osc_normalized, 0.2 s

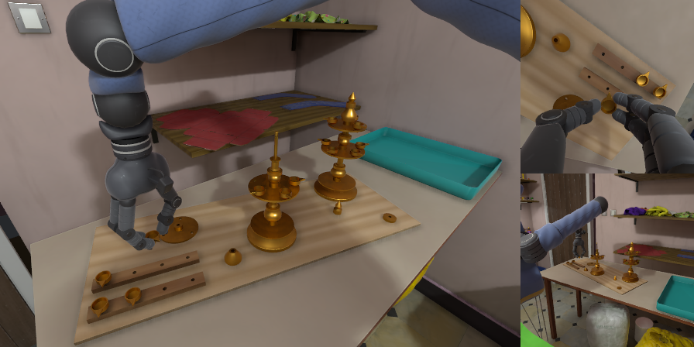R 737 95 110, 1 1 -100, -33 94 0, 18, tips 0 -21 176, 15 19 178, -15 19 178. Camera 282 136 478, 73 -48 -49, -55 -84 2

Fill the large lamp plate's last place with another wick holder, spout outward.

[0.003, -0.153, 0.072, -0.012, -0.002, 0.500, 0.95, 0.000, 0.000, 0.000, 0.000, 0.000, 0.000, 0.000, 0.000, 0.000]
